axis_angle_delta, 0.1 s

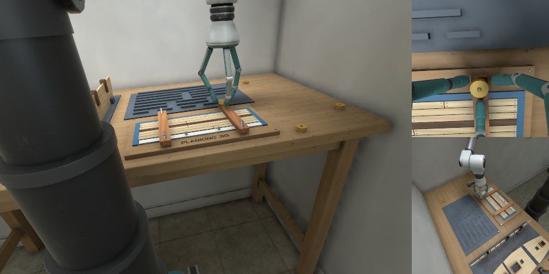R 323 -303 863, 0 0 -100, -54 -84 0, 35, tips 0 -24 199, 21 12 199, -20 12 199. Base. Camera -242 -130 1070, 86 -17 -49, -23 -97 -6

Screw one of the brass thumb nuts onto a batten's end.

position: -0.1 0.0 0.0; rotation: 0.00 0.00 1.00 35.0; gripper: 3.5; thumb: 0.0 0.0 0.0; index: 0.0 0.0 0.0; middle: 0.0 0.0 0.0
base: 0.0 0.0 0.0
